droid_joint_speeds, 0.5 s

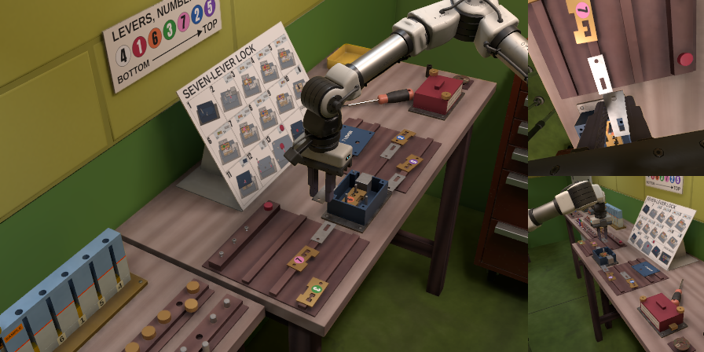R joints 27 110 -101 105 -72 75 158, 688 206 78, -1 0 -100, 99 11 -1, 25. Torso joints 660. Base. Camera 107 1068 882, 52 -61 -59, -78 -63 -4

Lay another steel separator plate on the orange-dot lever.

[0.38, 0.02, -0.02, 0.29, -0.07, -0.10, -0.10, 1.00, 0.000, 0.000, 0.000, 0.000]
